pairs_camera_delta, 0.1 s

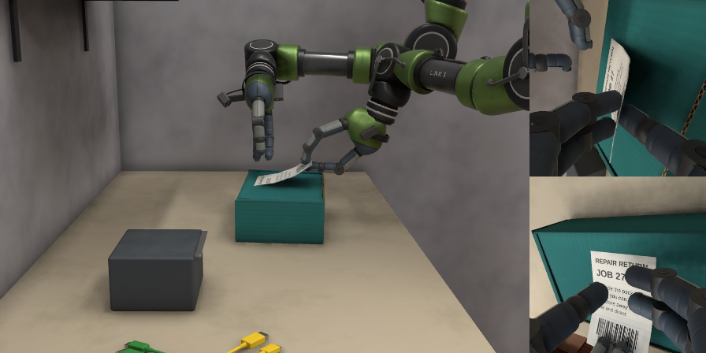R -6 -51 1229, 4 96 -29, 11 29 95, 13, tips 0 -16 145, 12 14 147, -12 15 147. L 85 -29 1200, -87 49 9, 50 83 24, 0, tips 0 8 145, 12 -5 146, -12 -8 146. Base. Camera 363, 0 -97 -23

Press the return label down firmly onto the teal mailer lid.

R: position x=+0 y=+23 z=-30 rotation rx=-0.2 ry=+0.1 rz=+0.1 grip=+1 thumb thumb_x=+0 thumb_y=+0 thumb_z=+1 index index_x=+0 index_y=+0 index_z=+0 middle middle_x=+0 middle_y=+0 middle_z=+0 | L: position x=+0 y=+13 z=+3 rotation rx=-0.7 ry=+2.5 rz=-10.8 thumb thumb_x=+0 thumb_y=-3 thumb_z=-1 index index_x=+0 index_y=+3 index_z=-1 middle middle_x=+0 middle_y=+2 middle_z=-1 | base forward=+0 left=+0 turn_left=+0.0
